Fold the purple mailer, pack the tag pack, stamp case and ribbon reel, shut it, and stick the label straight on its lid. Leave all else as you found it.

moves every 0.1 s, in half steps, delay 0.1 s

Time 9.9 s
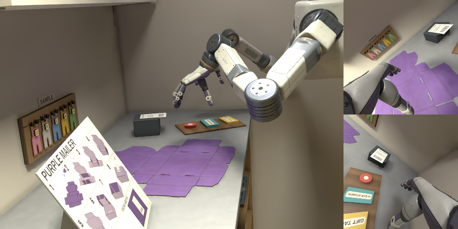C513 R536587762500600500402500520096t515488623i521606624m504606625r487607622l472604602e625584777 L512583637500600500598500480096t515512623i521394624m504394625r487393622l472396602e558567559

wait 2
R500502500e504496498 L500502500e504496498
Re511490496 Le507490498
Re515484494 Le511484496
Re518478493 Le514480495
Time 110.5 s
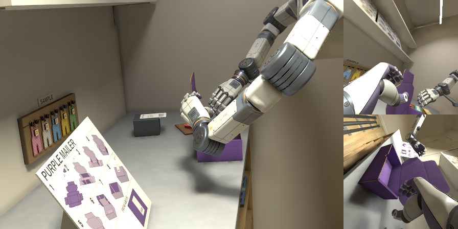C513 R539603686440580507466482408052t515514624i521580626m504580625r488581622l473583609e615523760 L518576600532512594565569469037t515479624i521427625m504427625r487426622l473424609e562539505

R520486580489536482500t500495500i500505500m500505500r500505500l500504500
R523488590490534480500t500495500i500504500m500505500r500504500l500504500 L500500500
R524488598494534478500t500495500i499504500m500505500r500504500l500504500
R524490601495534476500t500495500i499504500m500504500r500504500
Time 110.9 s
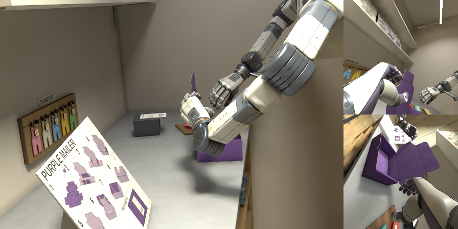C513 R543601703454588513442481421063t515508624i521586626m504586625r488587622l472589609e626516762 L518576599532512594565569469037t515479624i521427625m504427625r487426622l473424609e562539505

R524492601498532476500t500495500i500504500m500504500r500504500l500503499
R524494598498532476500t500496500i500504500m500504500r500504500l500504498
R522494591497530478500
R520504583492530477500
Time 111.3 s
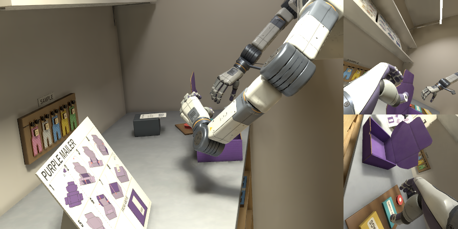C513 R549599723472594520424491436074t515502625i521591626m504591625r488592622l473591608e636508763 L518576599532512594565569469037t515479624i521427625m504427625r487426622l473424609e562539505

R517518570488530479500l499503499
R512534554483530480500
R507546538479530482500
R502550521476528485500
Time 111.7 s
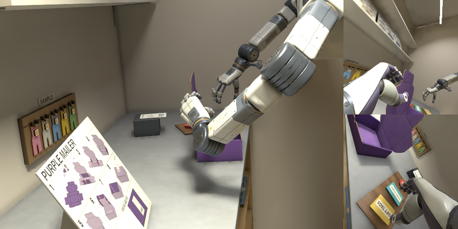C513 R553603735490598514412498453075t514502625i521592626m504592625r488592622l473593608e640506762 L518576599532512594565569469037t515479624i521427625m504427625r487426622l473424609e562539505

R499548512480522487500
R498540506484516491500
R499530502489512494500
R500518500494508498500
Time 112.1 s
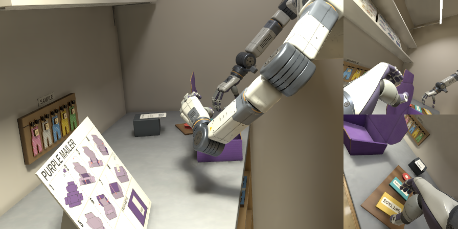C513 R553612737499600502406500466075t514502624i521592626m504592625r488592622l473593608e633508763 L518576599532512594565569469037t515479624i521427625m504427625r487426622l473424609e562539505

hold
R499502502
R499500502500500500500
hold
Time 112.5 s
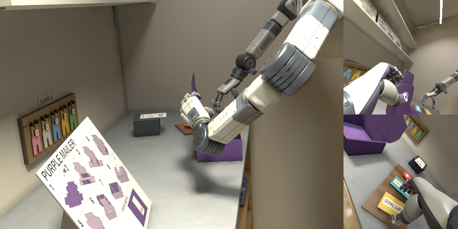C513 R553614737499600500405500469075t514502624i521592626m504592625r488592622l473593608e632509763 L518576599532512594565569469037t515479624i521427625m504427625r487426622l473424609e562539505

R500500500
R500506500
R500528503
R498550506
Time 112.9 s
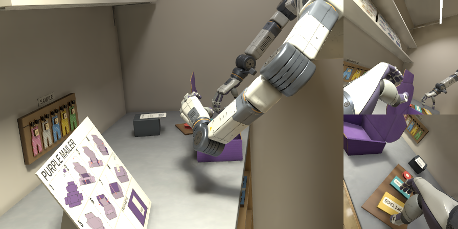C513 R553615737499600500405500469075t514502624i521592626m504592625r488592622l473593608e631509763 L518576599532512594565569469037t515479624i521427625m504427625r487426622l473424609e562539505

R498556506
R498544503
R502530501500500500500
R502520501
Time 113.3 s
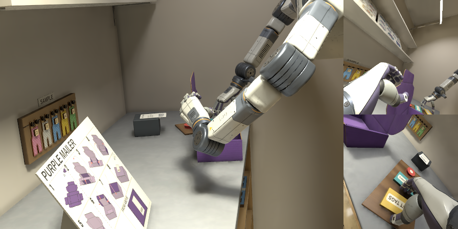C513 R552625738500600500405500469075t514502624i521592626m504592625r488592622l473593608e626514762 L518576600532512594565569469037t515479624i521427625m504427625r487426622l473424609e562539505

hold
hold
hold
Rt501504500i500496500m500495500r500496500l500495501
